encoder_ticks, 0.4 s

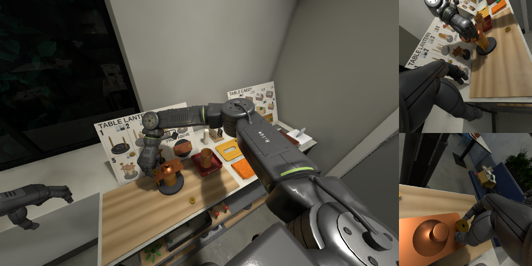R joints 91 23 -103 77 132 -76 -92, 483 -35 136, 0 0 -100, -72 70 0, 14, tips 12 21 105, 12 57 106, 6 37 62, -8 34 55, -18 33 50. L joints 118 76 -120 121 107 -49 -20, 440 235 205, -1 -1 -100, -52 85 0, 60, tips 13 -3 105, 20 -76 105, 5 -76 105, -9 -34 55, -18 -33 50. Torso joints 773. Base. Camera 129 -40 593, 67 -37 -64, -49 -87 0
3089,2313,871,2925,3552,1186,1004,14,12,21,105,12,57,106,6,37,62,-8,34,55,-18,33,50,3393,2908,687,3421,3266,1488,1817,60,13,-3,105,20,-76,105,5,-76,105,-9,-34,55,-18,-33,50,773,0,0,2048

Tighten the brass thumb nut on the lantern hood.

3166,2428,775,3132,3487,1528,1423,0,14,36,100,15,43,101,6,37,59,-8,34,52,-17,33,48,3393,2908,687,3421,3267,1487,1818,61,13,-3,105,20,-76,105,5,-76,105,-9,-34,54,-18,-33,50,772,0,0,2048
